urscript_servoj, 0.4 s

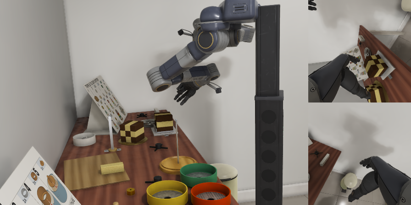R joints 97 93 -72 133 67 -106 104, 319 -406 346, 12 5 -99, 29 -96 -2, 96, tips 15 -12 123, 21 106 124, 4 106 125, -13 107 122, -28 104 102. L joints -18 57 -102 102 0 -102 42, 325 -123 175, 64 34 -69, -48 88 -1, 96, tips 15 12 123, 24 -104 125, 6 -106 125, -10 -41 66, -21 -39 60. Torso joints 669. Base. Camera -161 1474 515, 36 -91 -20, -93 -35 -7
servoj([1.6952, 1.6178, -1.2494, 2.3187, 1.1701, -1.8462, 1.8177]) # right
rq_move(0) # right
set_thumb([0.015, -0.012, 0.123]) # right
set_index([0.021, 0.106, 0.124]) # right
set_middle([0.004, 0.106, 0.125]) # right
set_ring([-0.013, 0.107, 0.122]) # right
set_little([-0.028, 0.104, 0.102]) # right
servoj([-0.3077, 0.9999, -1.7721, 1.7882, 0.0009, -1.7865, 0.7278]) # left
rq_move(0) # left
set_thumb([0.015, 0.012, 0.123]) # left
set_index([0.024, -0.104, 0.125]) # left
set_middle([0.006, -0.106, 0.125]) # left
set_ring([-0.010, -0.041, 0.066]) # left
set_little([-0.021, -0.039, 0.060]) # left
set_torso([0.669])
set_base([0.000, 0.000, 0.0000])

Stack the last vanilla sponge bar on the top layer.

halt
